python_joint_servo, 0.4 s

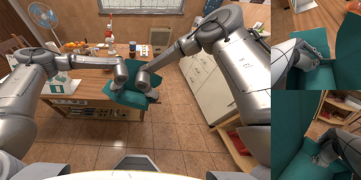R joints 106 28 -122 95 -84 66 3, 555 -85 26, 23 21 -95, -11 -96 -24, 21, tips 16 32 133, 25 69 134, 6 69 134, -11 73 131. L joints 81 46 -84 101 -113 88 -7, 604 129 62, 34 -34 -88, -1 -94 35, 0, tips 19 -53 131, 34 -62 137, 7 -47 69, -11 -35 101. Torso joints 635. Base. Head 2 47. Camera 135 4 572, 67 3 -74, 4 -100 0
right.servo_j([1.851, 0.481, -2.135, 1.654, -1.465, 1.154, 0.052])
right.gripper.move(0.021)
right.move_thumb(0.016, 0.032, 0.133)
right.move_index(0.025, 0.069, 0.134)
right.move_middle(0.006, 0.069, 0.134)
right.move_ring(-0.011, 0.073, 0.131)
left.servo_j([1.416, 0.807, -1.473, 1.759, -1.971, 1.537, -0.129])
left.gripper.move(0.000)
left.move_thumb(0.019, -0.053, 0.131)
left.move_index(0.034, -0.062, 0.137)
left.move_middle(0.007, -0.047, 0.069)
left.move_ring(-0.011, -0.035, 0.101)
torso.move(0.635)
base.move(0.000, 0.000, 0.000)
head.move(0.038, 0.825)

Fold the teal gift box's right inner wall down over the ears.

right.servo_j([1.844, 0.533, -2.128, 1.698, -1.503, 1.090, 0.066])
right.gripper.move(0.002)
right.move_thumb(0.013, 0.051, 0.127)
right.move_index(0.023, 0.056, 0.131)
right.move_middle(0.007, 0.063, 0.133)
right.move_ring(-0.011, 0.070, 0.130)
left.servo_j([1.413, 0.805, -1.476, 1.759, -1.981, 1.530, -0.129])
left.gripper.move(0.001)
left.move_thumb(0.023, -0.071, 0.121)
left.move_index(0.026, -0.047, 0.132)
left.move_middle(0.007, -0.047, 0.070)
left.move_ring(-0.011, -0.038, 0.104)
